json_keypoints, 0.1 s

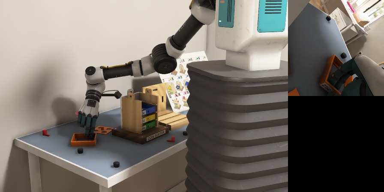R 426 -417 20, 24 9 -97, 25 96 15, 10, tips 15 34 124, 24 59 125, 7 59 125, -10 40 66, -22 39 59. Base. Camera 644 938 516, -31 -92 -24, -95 32 -1
{"arm": {"points": [396.6, -428.0, 136.2, 422.0, -431.4, 18.1, 429.5, -403.0, 22.6], "thumb": [14.9, 34.1, 124.0], "index": [24.1, 59.1, 125.3], "middle": [6.7, 58.6, 125.1], "ring": [-9.8, 40.2, 65.9], "little": [-21.5, 38.8, 59.4]}, "base": [0.0, 0.0, 0.000]}

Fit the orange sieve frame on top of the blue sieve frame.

{"arm": {"points": [396.6, -428.0, 136.2, 423.0, -427.9, 18.6, 428.6, -406.5, 22.0], "thumb": [14.9, 37.1, 124.1], "index": [24.1, 54.1, 125.3], "middle": [6.6, 53.6, 125.1], "ring": [-9.8, 40.1, 65.9], "little": [-21.2, 39.1, 59.1]}}
